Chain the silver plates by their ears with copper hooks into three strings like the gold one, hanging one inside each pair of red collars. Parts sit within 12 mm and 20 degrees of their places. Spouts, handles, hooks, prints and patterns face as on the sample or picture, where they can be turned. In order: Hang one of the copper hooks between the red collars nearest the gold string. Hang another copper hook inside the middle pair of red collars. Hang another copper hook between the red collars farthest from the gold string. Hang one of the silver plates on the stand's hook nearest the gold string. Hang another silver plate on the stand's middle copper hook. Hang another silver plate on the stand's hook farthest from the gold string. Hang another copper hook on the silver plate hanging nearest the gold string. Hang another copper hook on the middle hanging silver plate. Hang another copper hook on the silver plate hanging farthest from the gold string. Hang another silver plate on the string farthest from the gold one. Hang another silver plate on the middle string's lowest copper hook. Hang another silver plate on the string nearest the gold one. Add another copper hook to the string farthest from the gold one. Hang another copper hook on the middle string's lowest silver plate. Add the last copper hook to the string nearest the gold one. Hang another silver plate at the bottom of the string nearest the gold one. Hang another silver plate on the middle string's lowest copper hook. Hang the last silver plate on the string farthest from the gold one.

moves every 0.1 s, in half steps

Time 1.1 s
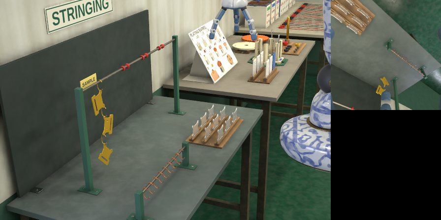C522 R555593647499600500476500403142t500418647i571541647m429541647e634550635

hold
B503498494
B512493479
B522487460
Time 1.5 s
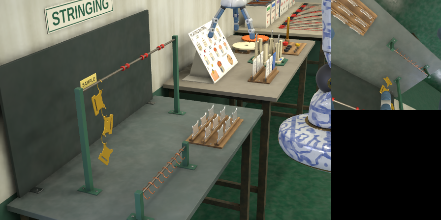C522 R554593653499600500472500404142t500418647i571541647m429541647e632550637

B530482448
B530482446
B525485455
B515491473
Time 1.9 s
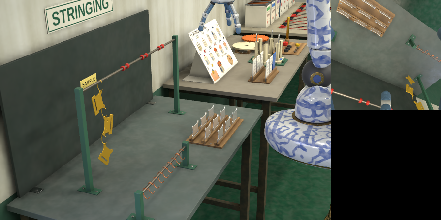C522 R548593677499600500459500409142t500418647i571541647m429541647e624550651

hold
hold
hold
hold
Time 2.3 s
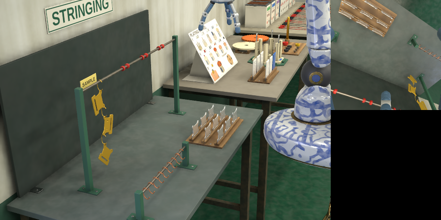C522 R548593678499600500458500409142t500418647i571541647m429541647e623550652

hold
hold
R489528481510512517500t500503500i498499500m502499500
R479560463518526536500t500508500i493496500m507496500
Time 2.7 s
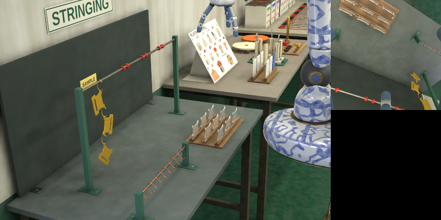C522 R546597676492600504453500412142t500420647i569540647m431540647e626550651

R474574450520530544500t500512500i490494500m510494500
R467578450518526543500t500511500i491495500m509495500
R458584450513522539500t500508500i491495500m509495500
R453588451505516534500t500506500i491495500m509495500
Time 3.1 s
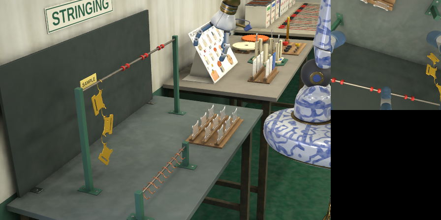C522 R538613666467592519439494421117t500433647i558533647m442533647e639550646

R447588452496510525500t500505500i491495500m509495500
R440588456488504516500t500505500i491495500m509495500
R438588455481500506500t500506500i491495500m509495500
R436588456475500500500t500507500i491494500m509494500
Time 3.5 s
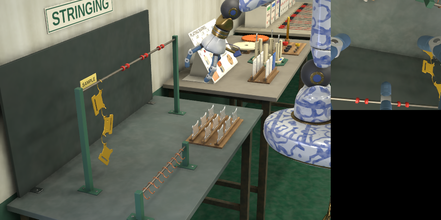C522 R526631656460591511437482424096t500440647i547527647m453527647e631550647

R438586455469502497500t500508500i491494500m510494500
R441586453465504495500t500508500i490494500m510494500
R445586448464508493500t500508500i490494500m510494500
R452588444463514496500t500508500i489494500m511494500
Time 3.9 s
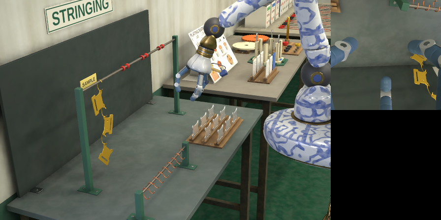C522 R514649646464593491433468433072t500450647i536520647m465520647e611552653

R463586438465524504500t500509500i489494500m511494500
R474584434470532512500t500512499i489494499m511494499
R486580430475540521500t500512499i489494499m512493499
R494576430481544527500t500512500i495497500m505497500
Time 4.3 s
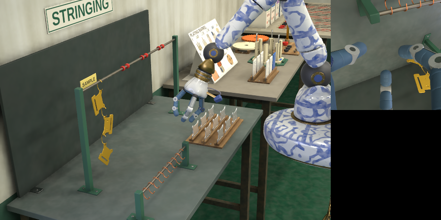C522 R508667632452586483424450459043t500463646i523513646m478513647e598557654

R504566434486546531500t500512500i496497500m504498500
R507558436489546534500t500511500i496498500m503498500
R510554441493546536500t500502499i495497498m505497498
R512550447497546539500t500511496i483490492m518490492e443546413
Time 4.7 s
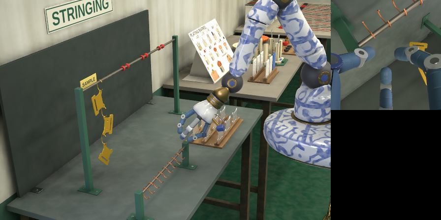C522 R509678619430571496430430487030t500473646i518510646m482510646e590561639

R515546450500546541500t500504500i499500500m501500500e439562406
R515546450501546543500t500502501i503502502
R516544447503544542500i505503503m494503503
R517542449503544542500t500500501i504502502m496502502
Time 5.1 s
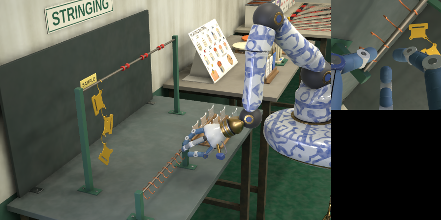C522 R511687609416549521451413507025t500477646i517510646m483510646e578576619

R512542456504540539500
R505542468504532532500
R491542484503520521500
R481538499502510512500
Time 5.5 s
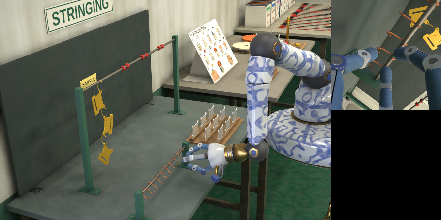C522 R511696604414532539471405513027t500478647i518511647m482510647e573596602

R484524504500504504500
hold
hold
hold
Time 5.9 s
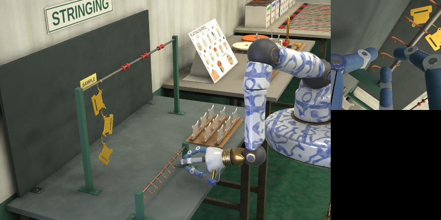C522 R510698605414531540472405513027t500478647i518511647m482510647e572600600

R496506509t500503500i497498500m503498500
R494514517t500505500i495497500m505497500
R490516519t500505500
R488512516t500505500i496498500m504498500
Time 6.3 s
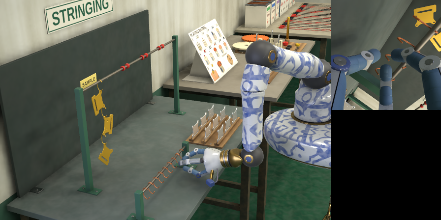C522 R508700608414531540472405513017t500483647i514508647m486508647e570601601

R486506512t500502499i497498498m503498498
R485504511t500502500i498499500m501499500
R486504508t500502500i497498499m503498499
R489504504t500502499
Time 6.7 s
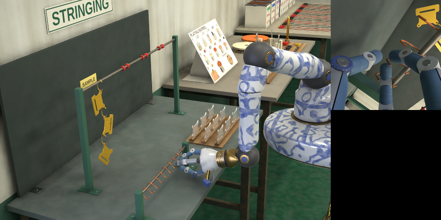C522 R505701610414531540472405513011t500486646i511506646m489506646e569603602

Rt500499500i501500500m500501500
Rt500500501i501501501m499501501
Rt500501501i499500501m501499501
Rt500504500i496498500m503498500
Rt500506500m504497500
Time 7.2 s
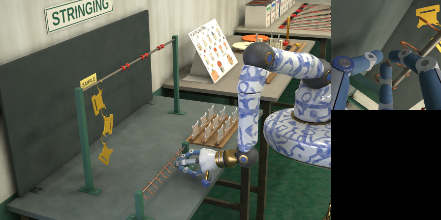C522 R505702610414531540472405513008t500487647i511506647m490506647e569603602

Rt500505500i495497500m505497500
Rt500505500i496498500m504498500
Rt500505500i496497500m505498500
Rt500502499i497498498m504498498
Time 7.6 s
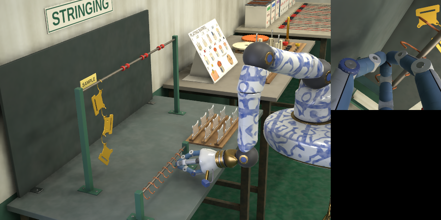C522 R505702610414531540472405513000t500493647i507504648m493504648e569603602

Rm504498497
R501498502t500501498m503498497
R501492502i497499498
R503486501
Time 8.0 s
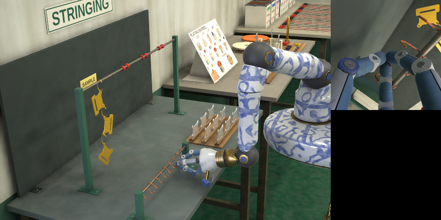C522 R505701610414531540472405513000t500492647i508504647m493504647e569602602

R503482498
R507482496
R509488495
R510492497
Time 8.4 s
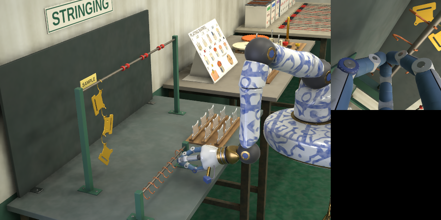C522 R506698609414531540472405513000t500492646i507504647m493504647e570599603

R508494498
hold
R492504502
R482512508
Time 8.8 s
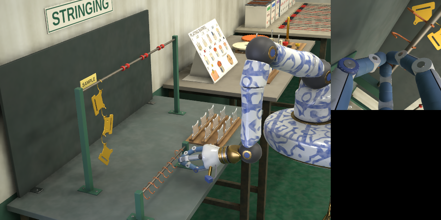C522 R507698609414531540472405513000t500492646i508504647m493504647e570599603

R479516512497500495500
R484518509492500486500
R498518501489500476500
R513516495487500473500
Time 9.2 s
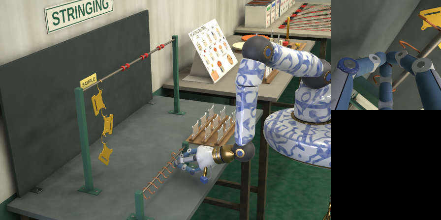C522 R504702610417540539464408517000t500492646i508504647m493504647e568598606

R530510488487500473500
R540500482489500476500
R543486478496500489500
R541474479501500502500
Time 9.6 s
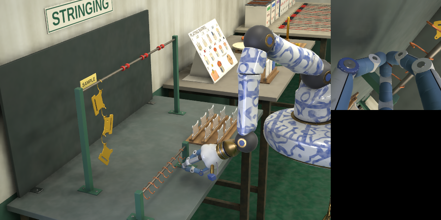C522 R511702607424555535451416523000t500492646i508504647m493504647e571591610

R532454484507500512500
R522440490508500518500
R511454496505502513500
R502482499503502505500
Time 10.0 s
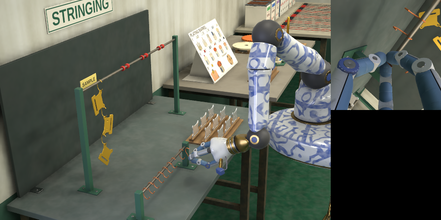C522 R516692604419546537458411520000t500492646i507504647m493504647e576586607

R498498501
hold
R499494503501500502500
R487466521502502503500
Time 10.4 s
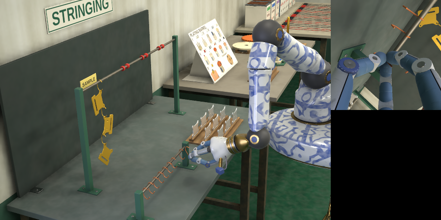C522 R516692604419545538459411519000t500492646i508504647m493504647e576586607

R474436540502504503500m503500498
R463422553502504503500
R458422556502502503500
R455424558503502505500
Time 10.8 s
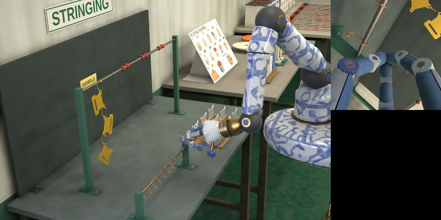C522 R509677614419543540462410518000t500492646i507504647m493504646e580576616

R452426557505500504500
R449430556505498504500
R448432557505498504500
R448432557504498507500
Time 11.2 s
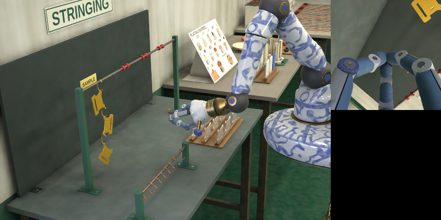C522 R499662626417539541464408515000t500492646i507504647m493504646e585568626

R448432557505496509500
R448432557504496511500
R449432556504498511500
R453432554502500512500
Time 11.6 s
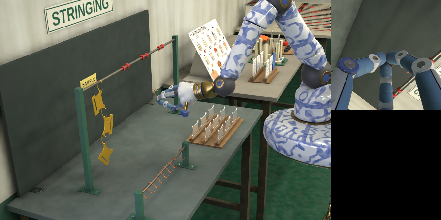C522 R488648638414532540470405512000t500492646i507504647m493504646e588564633

R456434552503500514500
R461442550501500511500
R467454539501500506500
R482472524
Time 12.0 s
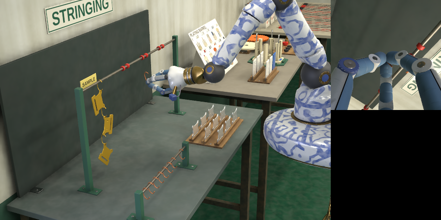C522 R479635648412525541477403511000t500492646i507504647m493504646e590562638

R493490508501500502500
hold
Ri496499498m502499500
R497500499
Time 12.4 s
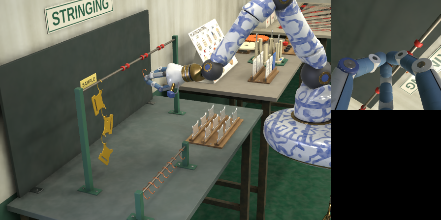C522 R478634649412525541478403510000t500492646i507504647m493504646e590561638

R479498503499500498500
R457498506497500495500
R446502510
R445506513
